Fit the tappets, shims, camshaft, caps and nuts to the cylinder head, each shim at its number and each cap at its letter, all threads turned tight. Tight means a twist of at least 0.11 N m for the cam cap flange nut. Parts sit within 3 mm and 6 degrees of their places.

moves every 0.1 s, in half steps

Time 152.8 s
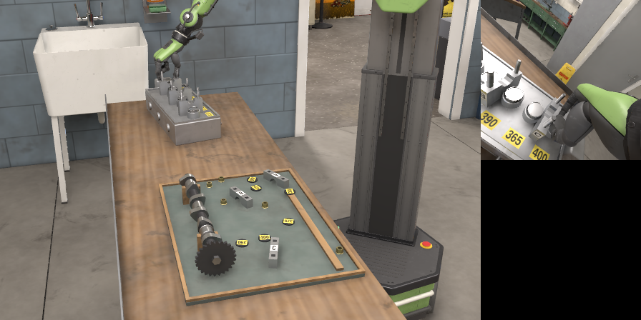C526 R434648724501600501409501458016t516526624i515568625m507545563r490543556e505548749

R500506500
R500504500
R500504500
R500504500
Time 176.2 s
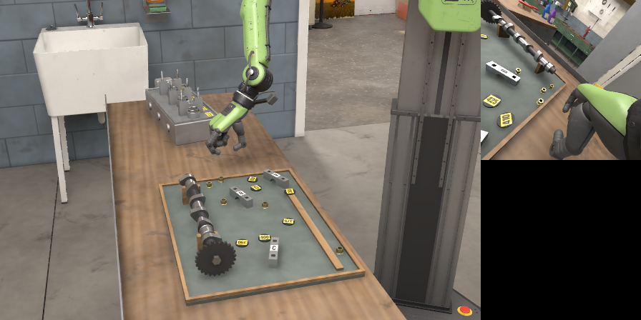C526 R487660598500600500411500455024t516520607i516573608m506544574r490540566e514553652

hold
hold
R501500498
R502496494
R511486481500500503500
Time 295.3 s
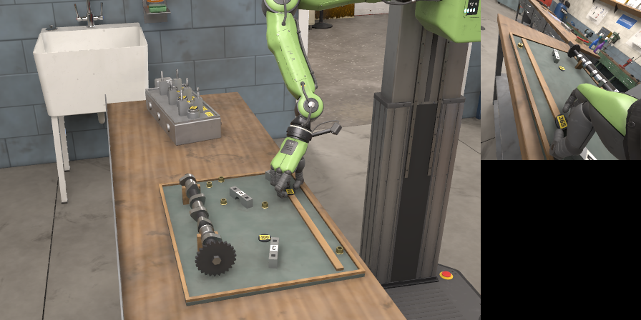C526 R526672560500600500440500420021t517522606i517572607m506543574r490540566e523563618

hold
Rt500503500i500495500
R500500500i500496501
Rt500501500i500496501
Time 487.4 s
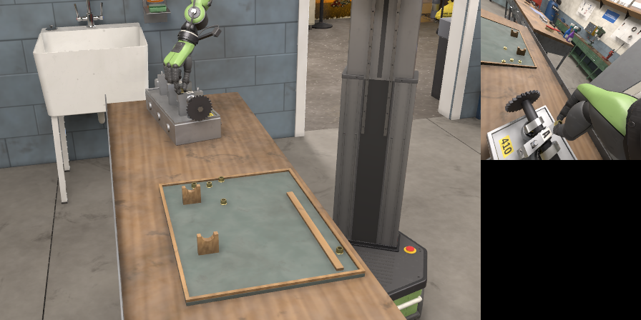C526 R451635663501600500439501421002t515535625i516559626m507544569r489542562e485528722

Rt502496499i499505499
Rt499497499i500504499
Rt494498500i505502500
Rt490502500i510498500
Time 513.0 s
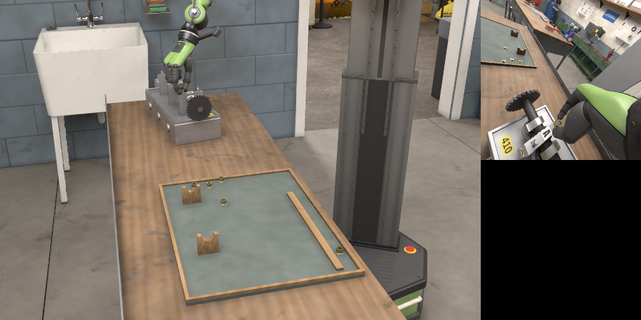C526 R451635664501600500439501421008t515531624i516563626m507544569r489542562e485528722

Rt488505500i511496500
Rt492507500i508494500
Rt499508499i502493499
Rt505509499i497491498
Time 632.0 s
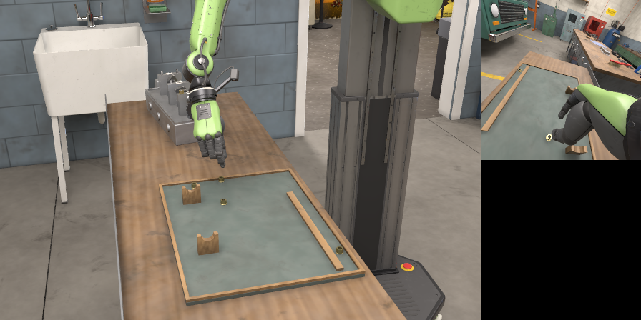C526 R485643551523597506495508400013t515527625i515566625m507543574r490540566e491541618

R498550496e500544500
R498550496e500544500
R498550496e501544498
R498548496e501544498
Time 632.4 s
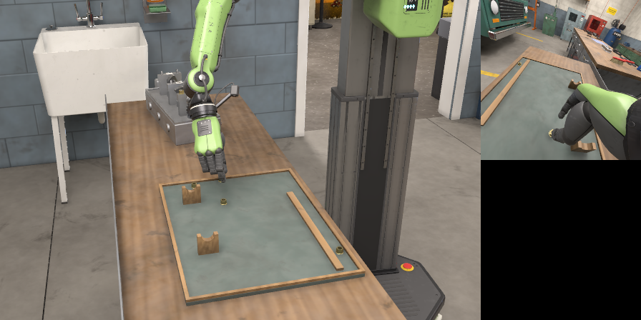C526 R485653551523597507495508400013t515527625i515566625m507543574r490540566e491551618

R498550496e501544498
R498546496e501544498
R501538496e500542497
R500522497e500528497
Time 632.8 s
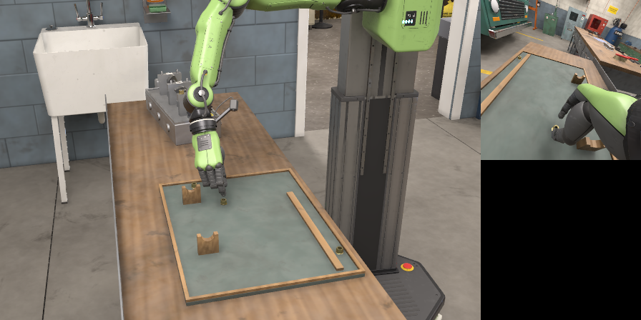C526 R485661550524597507496508400013t515527625i515566625m507543574r490540566e491561618

R501508498500500500500
hold
hold
hold
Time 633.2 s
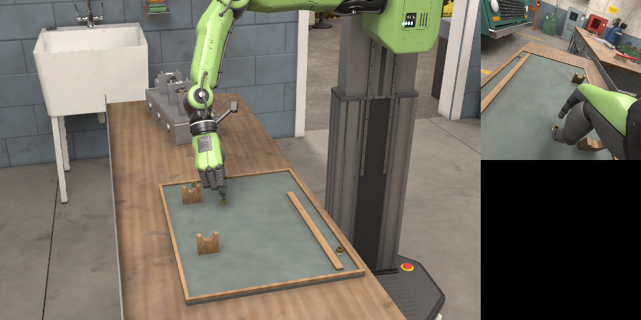C526 R485662550524597507496508400013t515527625i515566625m507543574r490540566e491562617

hold
R500512500499504507500
R502524501495510515500
R503526503494512519500
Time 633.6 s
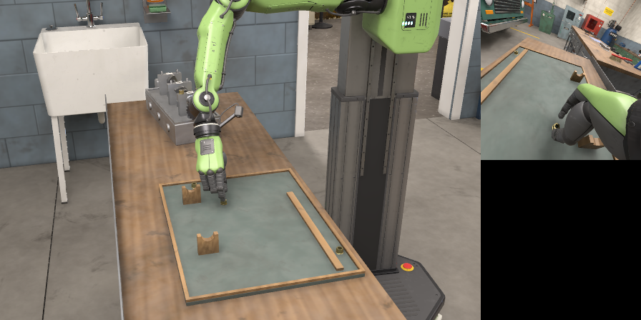C526 R485665550518598504491506401013t515527625i515566625m507543574r490540566e491562618

R503520503496510517500
R504516501497510516500
R503512500497510516500
R503510500498508517500
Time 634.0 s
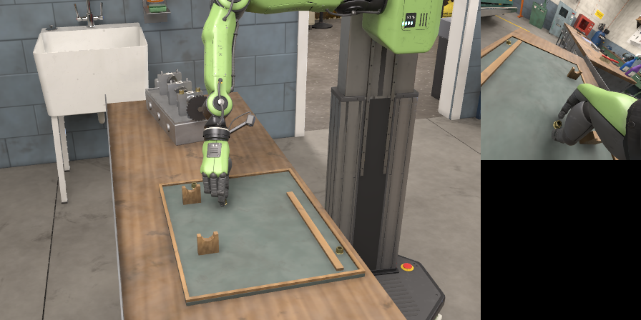C526 R485668550506600501483502401013t515527625i515566625m507543574r490540566e490563619

R504506501500508516500
R504504501499506510500
hold
hold
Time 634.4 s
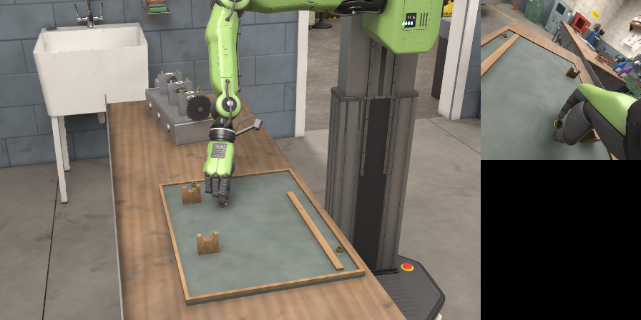C526 R485669550500600500480500402013t515527625i515566625m507543574r490540566e491562618

Rt500505500i500497500
Rt500506500i500496500
hold
Rt500506500i500495500
Rt500506499i500496500
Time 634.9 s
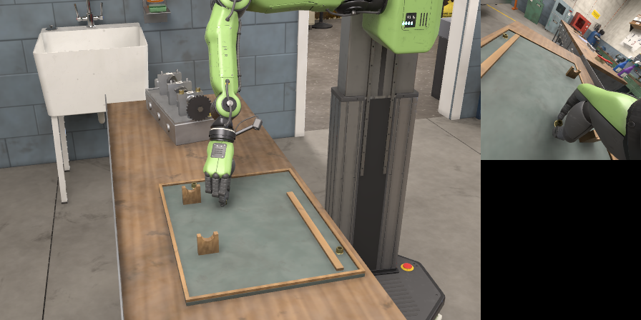C526 R485669550500600500480500402007t515532625i515563625m507543574r490540566e491562617

Ri500495500
Rt500506499i501495500
Rt500503499i500497499r500500499
Rt501508498i501493498m500500498r500500498
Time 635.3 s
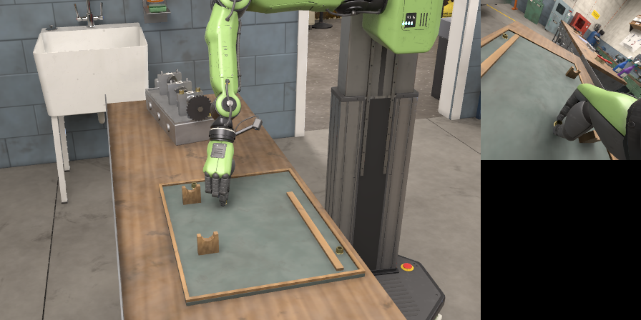C526 R485669550500600500480500402002t515535625i516559626m507543574r490540566e491562617

Rt502512496i502489496m500500497r500500497
Rt501511496m500500497r500500497
Rt501512496i502488496m500500497r500500497
Rm500500497r500500497
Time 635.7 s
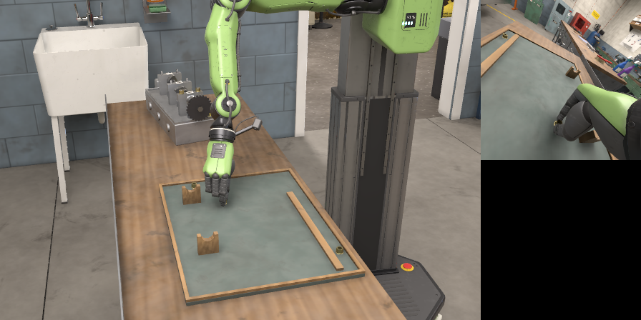C526 R485669550500600500480500402000t515536624i516559626m507543570r490540562e491562618

Rt501511497m500500497r500500497
hold
Rm500500497r500501497
R499494502
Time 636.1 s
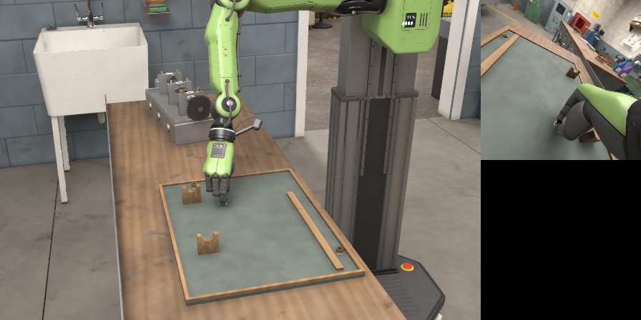C526 R485669550500600500480500402000t515536624i516559626m507544567r490541559e491562618

R499484502e500484500
R500470500m500500497r500501498e500470500
R502456501e500462500
R502446501e499456502
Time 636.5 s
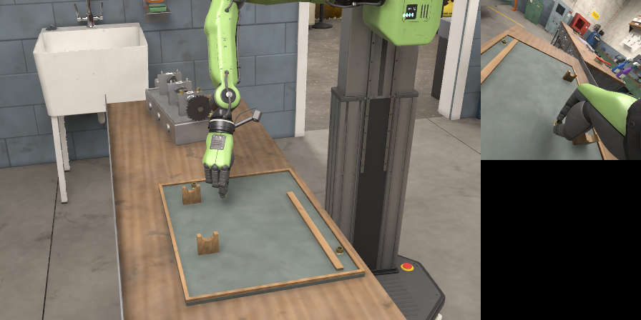C526 R485663550500600500480500402000t515536624i516559626m507544564r490542557e491557618

R502440501m500501498r499501499e500454503
R500442503e499454502
R500446506e500456500
R500446506e500456500
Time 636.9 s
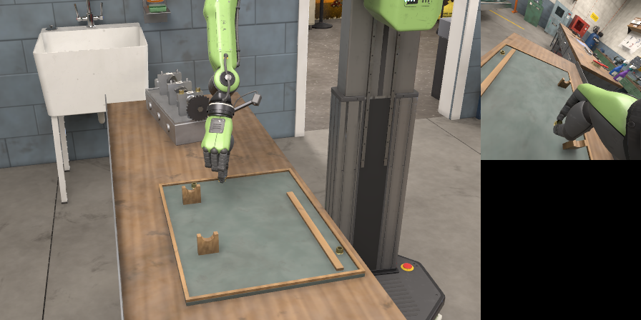C526 R485651550500600499480499402001t515536624i516559626m507545563r489543556e491547618

R500446506e500456500
R502444504e500454500
R503446505e500456500
R502446507e500456500
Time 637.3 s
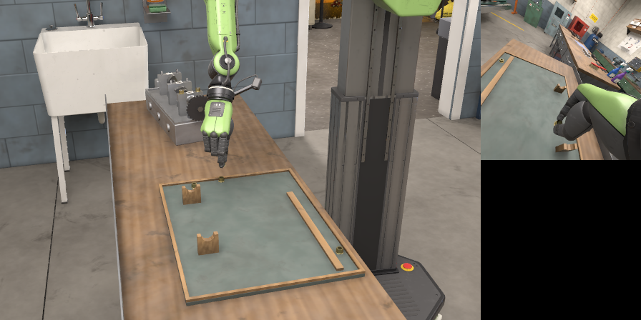C526 R485641550500600499480499402001t515536624i516559626m507545563r489543556e491537618

R500448506e500456500
R500446506e500456500
R502446504e500456500
R502452504e500456500
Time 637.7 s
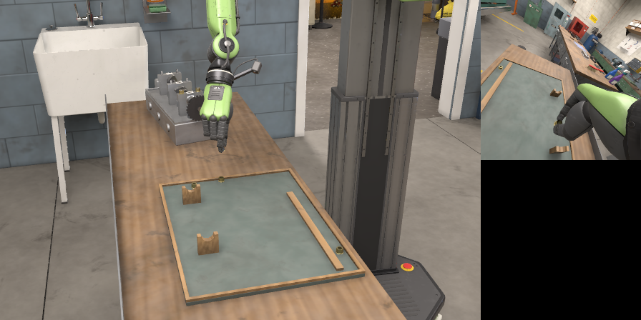C526 R485631550500600499480499402001t515536624i516559626m507545563r489543556e491527618

R502464504e501458498
R502478504e501476498
hold
hold
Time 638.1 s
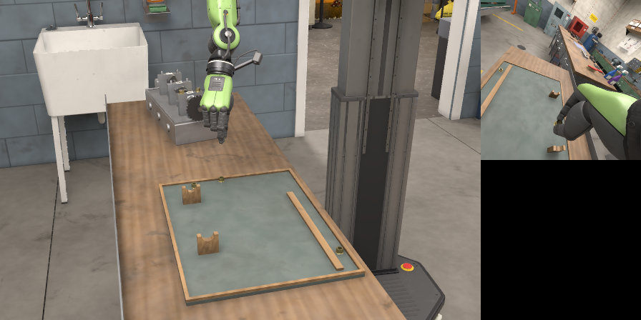C526 R485628551500600500480500402001t515536624i516559626m507545563r489543556e491521618

hold
hold
hold
B499500498
B495500489
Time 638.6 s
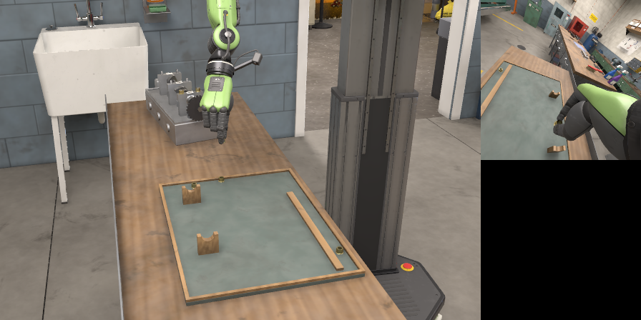C526 R485628551500600500480500402001t515536624i516559626m507545563r489543556e491521618

B489500476
R496500505 B482501462
B477501451
B472501441
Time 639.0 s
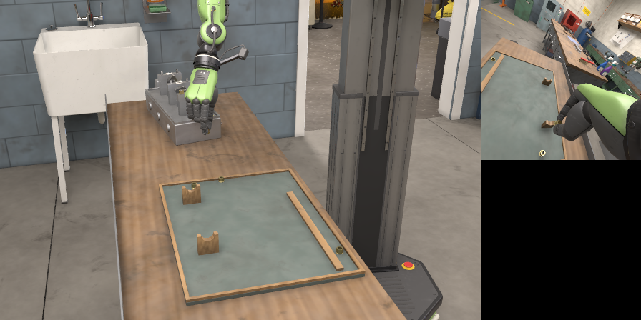C526 R473628570500600501470501405001t515536624i516559626m507545563r489543556e486521637

R500498506 B468502433
B465502426
B463503423
B463503422
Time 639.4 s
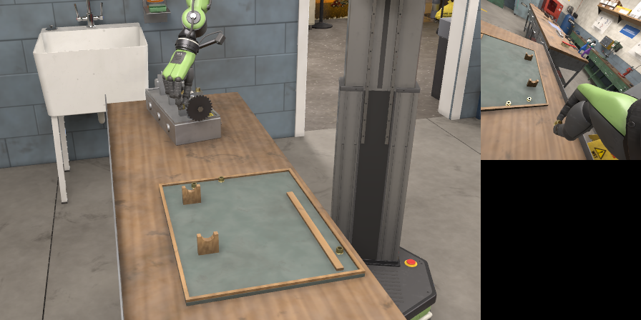C526 R455628616500600500451500413001t515536624i516559626m507545563r489543556e482521678

R500498503 B464503424
B465502428
R503498497 B467502434
B471502440
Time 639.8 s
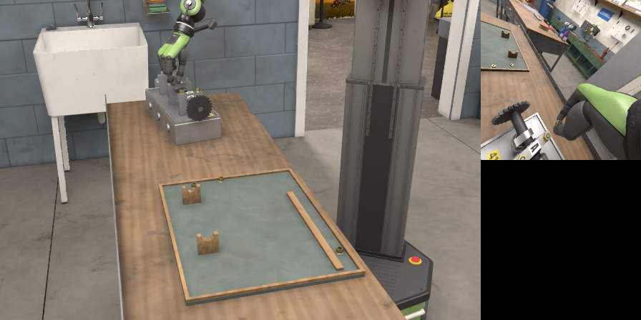C526 R447628661500600500435500424001t515536624i516559626m507545563r489543556e487521721

B477502450
R501500496 B482501463
R501500493 B488501476
R499500492 B494501488
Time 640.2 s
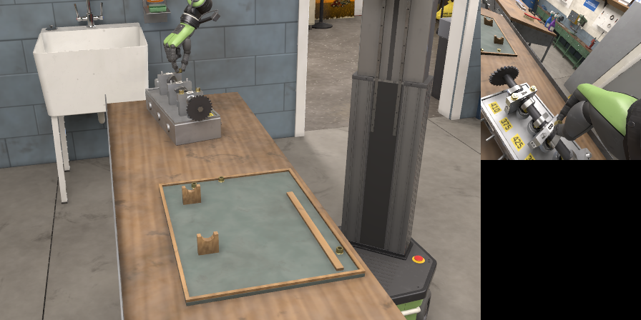C526 R448628694500600500425500434001t515536624i516559626m507545563r489543556e493521744

R499500492
hold
R500500497
Rt503511497
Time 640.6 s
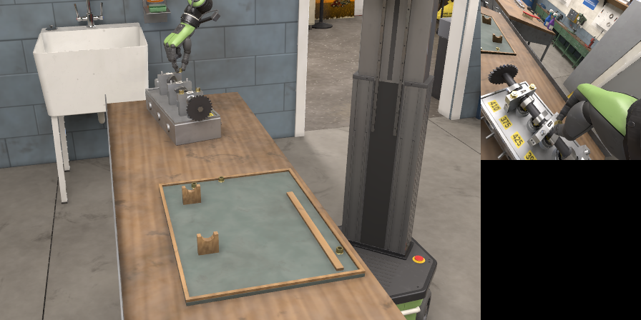C526 R448628694500600500425500434001t515536624i516559626m507545563r489543556e493521744

hold
hold
hold
hold
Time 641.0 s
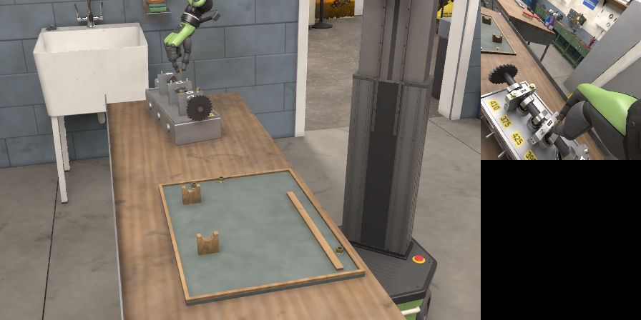C526 R448628695500600500424500434001t517536625i516559625m507545563r489543556e494521745

R497498497t500511497
R487488491500498500500
R470470477499496502500
R461462466497496500500
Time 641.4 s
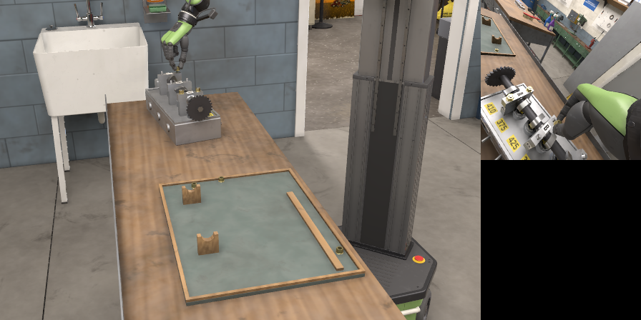C526 R445625693500600500425500433001t516536625i516559625m507545563r489543556e493519742

R470470474
R486486488500498500500
R498496499
hold
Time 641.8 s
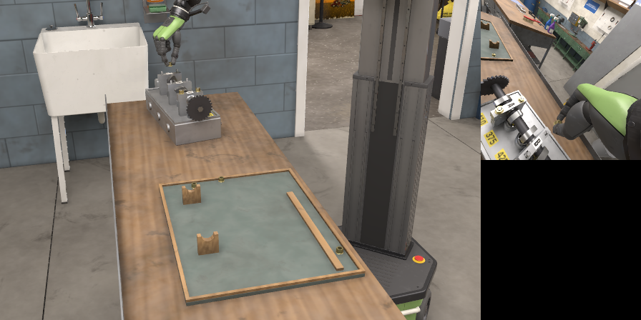C526 R441621689500600499426499432001t516536625i516559625m507545563r489543556e492517738

hold
R501504498
R501514498e500514500
R501530498e500528497
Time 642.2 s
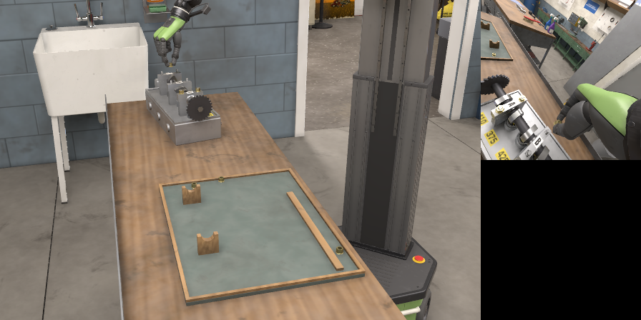C526 R441622689500600499426499432001t516536625i516559625m507545563r489543556e492518738

R500544500e498540496
R500548500e500546497
R498538499e500540500
R498522499e500524500
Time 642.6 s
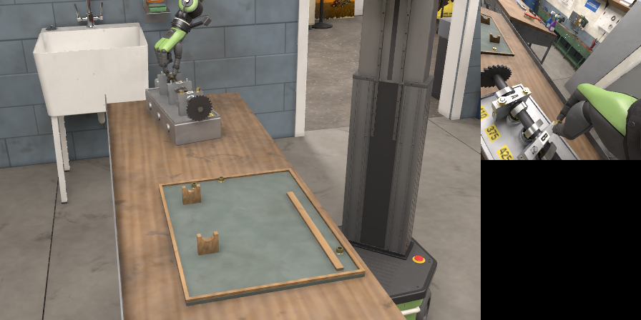C526 R441631689500600499426499432001t516536625i516559625m507545563r489543556e492527738

hold
hold
hold
hold
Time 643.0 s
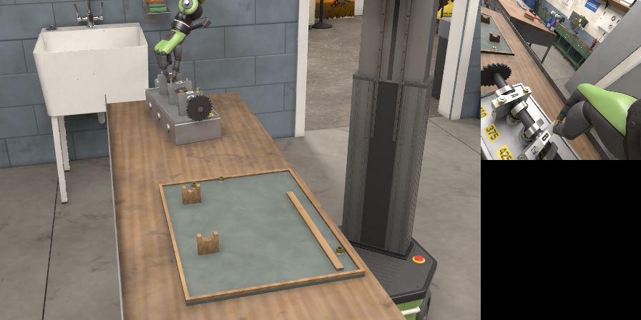C526 R441632689500600499426499432001t516536625i516559625m507545563r489543556e492528738

hold
R500504500
R500512500e500512500
R501518498t500511496i502488496e498518499
R501514498e498514499
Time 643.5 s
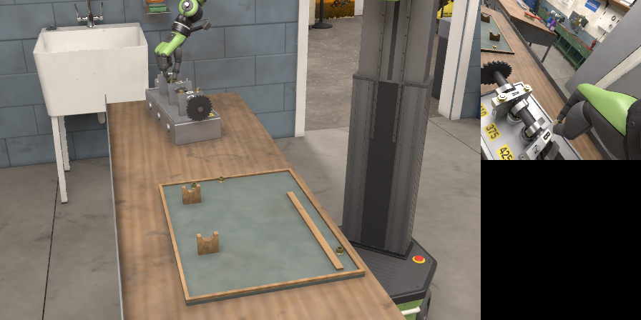C526 R441634689500600499426499432001t516536625i516559626m507545563r489543556e492530738

hold
R502500501
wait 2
Rt501506498i501494498m500500501r500500501
Rt500498500i500502500m500500502
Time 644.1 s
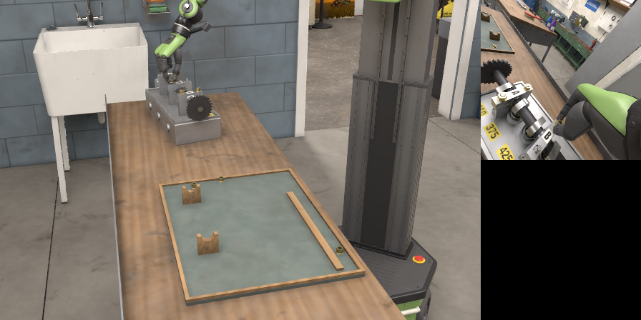C526 R441635689500600499426499432002t515535624i516559626m507545563r489543556e492531738

Rt499495500i500505500m500500503r500499502
Rt496496500i503503500r500499502
Rt492499500i507500500m500500502r500499503
Rt490504500i510497500m500499502
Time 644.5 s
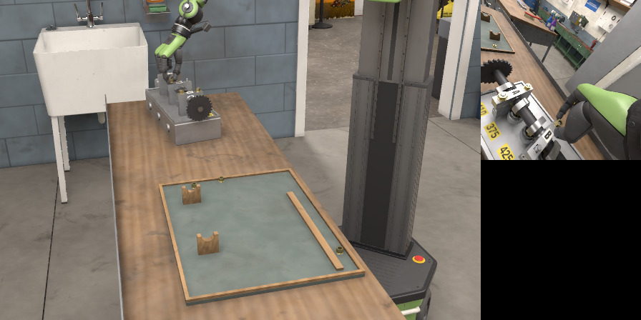C526 R441635689500600499426499432007t512532624i519562626m507545566r489542558e492531738

Rt491506500i509495500r500500502
Rt496507500i504494500m500500502
Rt503508500i499492499r500500501
Rt507509499i495491498
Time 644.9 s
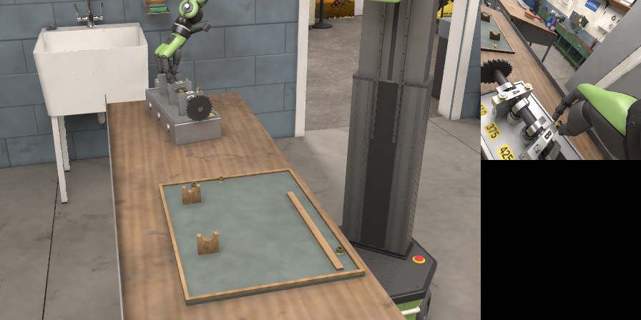C526 R441635689500600499426499432000t505539625i526554625m507544568r489542561e492531738

Rt509506499m500500501r500500501
hold
Ri497496498
Rt508505499
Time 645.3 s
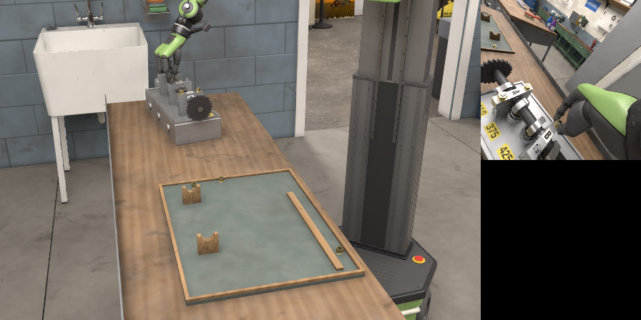C526 R441635689500600499426499432000t507538625i523555626m507544569r489542561e492531738

Rt508506498i496495497
Rt509506498i496495498
Rt509507497i496494497
hold
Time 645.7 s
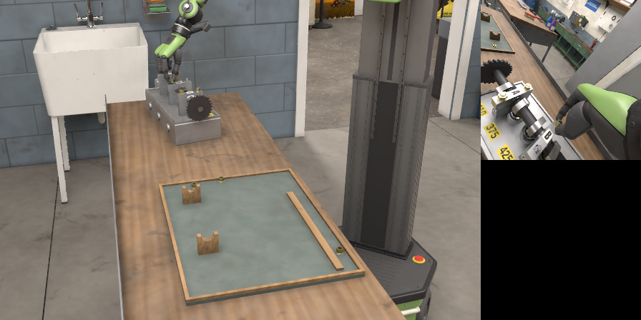C526 R441635689500600499426499432000t511536625i518558626m507544569r489542561e492531738

Rt507509497r500500501
Rt504500500i499500500m500500501
Rt503497500i498503500
Rt502496500i498504500
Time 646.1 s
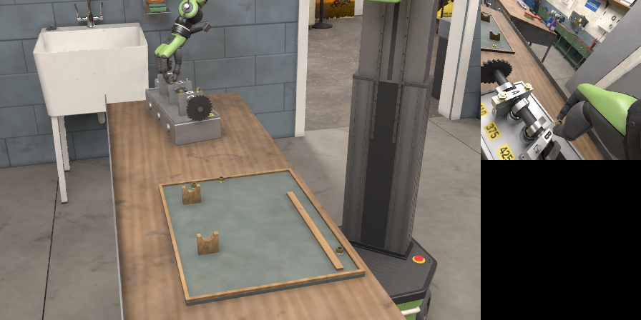C526 R441635689500600499426499432004t516534625i516561626m507544570r489542562e492531738

Rt499497500i500503500
Rt494499500i505501500
Rt490502500i510498500
Rt489505500i511495500
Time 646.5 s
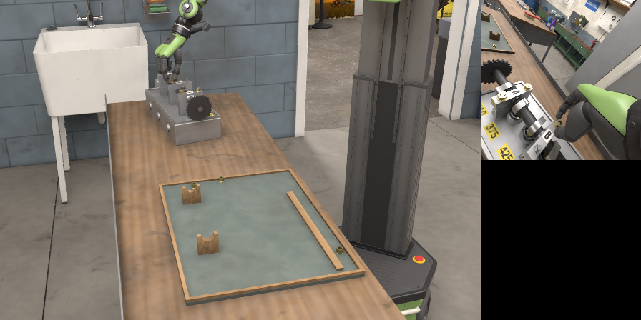C526 R441635689500600499426499432006t510532625i520562626m507544570r489542562e492531738

Rt493506500i507494500
Rt500508499i501493499
Rt506509499i496491498
Rt508509499i495491498
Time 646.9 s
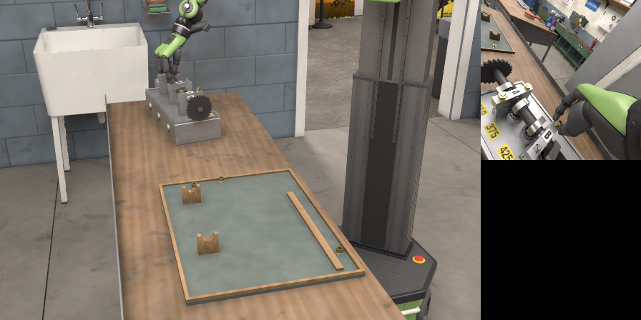C526 R441635689500600499426499432000t505539624i525554625m507544570r489542562e492531738

Rt508506500i496495499
Rt508505499i497496498
Ri497496498
Rt508506498i497495498
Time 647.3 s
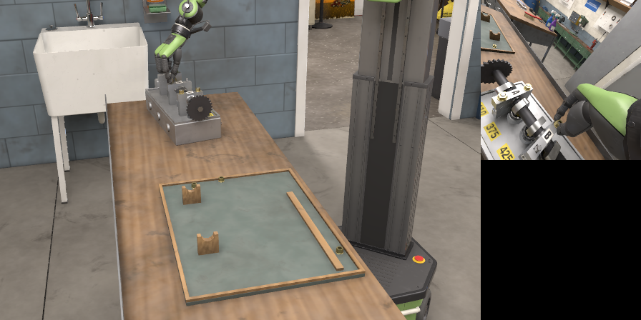C526 R441635689500600499426499432000t508537625i522556626m507544570r489542562e492531738

Rt508507498i496495498
Rt508507497i496494497
Rt509508497
Ri498492497
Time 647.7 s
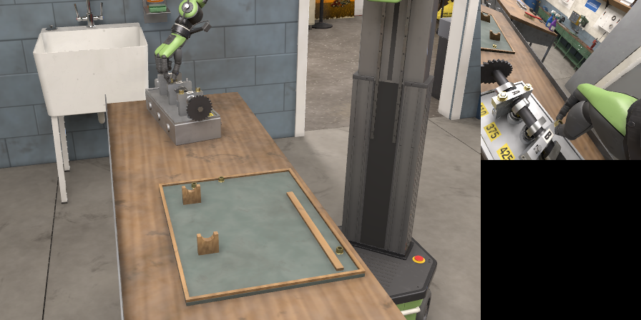C526 R441635689500600499426499432001t512536625i517558626m507544570r489542562e492531738

hold
Rt503499500i499502500
Rt502496500i499504500
Rt501496500i500504500
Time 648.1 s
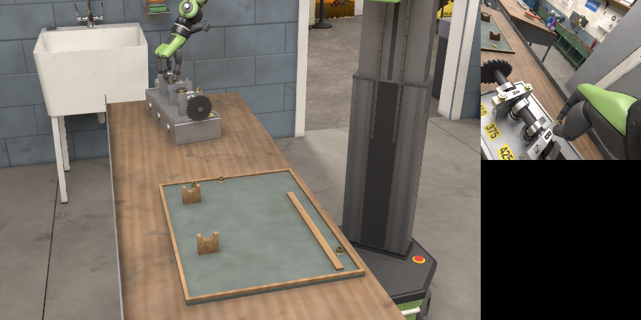C526 R441635689500600499426499432005t516533625i515561626m507544570r489542562e492531738

Rt496497500i503502500
Rt491501500i508499500
Rt488504500i511496500
Rt491507500i509494500
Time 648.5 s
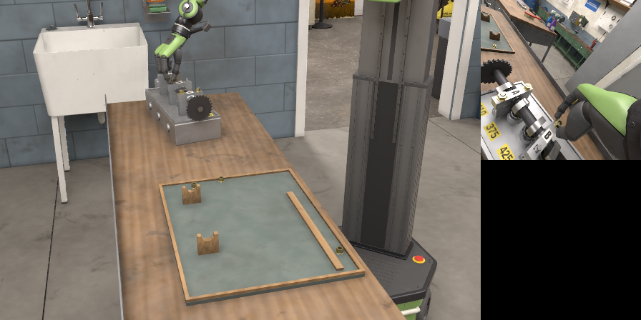C526 R441635689500600499426499432004t506534625i525560626m507544570r489542562e492531738

Rt497507499i503494499
Rt504509499i498492498
Rt508509499i495491498
Rt508505500i496494499
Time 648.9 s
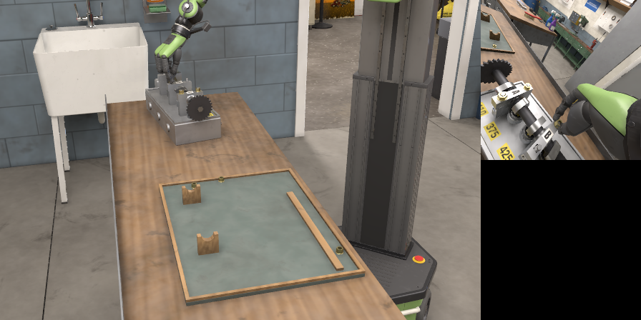C526 R441635689500600499426499432000t506540625i524554625m507544570r489542562e492531738

Rt508505499i497496499
Ri497496498
Rt508505498
Rt508506498i496495497
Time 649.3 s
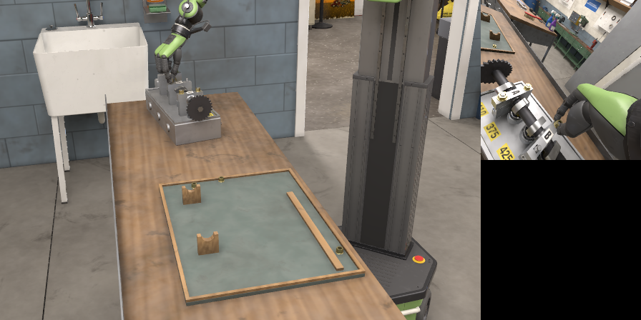C526 R441635689500600499426499432000t508538625i522556626m507544570r489542562e492531738

Rt509507498
Rt509507498i496494498
Ri497493498
Rt508509497
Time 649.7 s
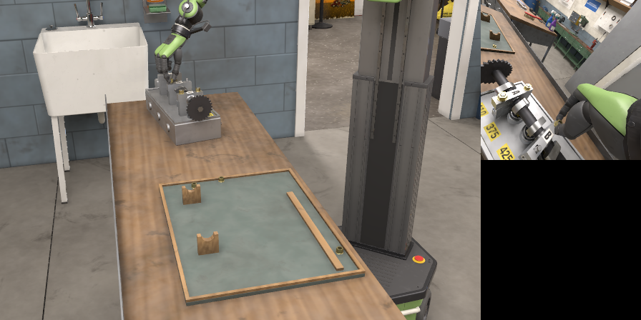C526 R441635689500600499426499432001t512536625i517559626m507544570r489542562e492531738

Rt504500500i498500500
Rt503497499i499503499
Rt502496499i499504499
Rt499497499i502503499
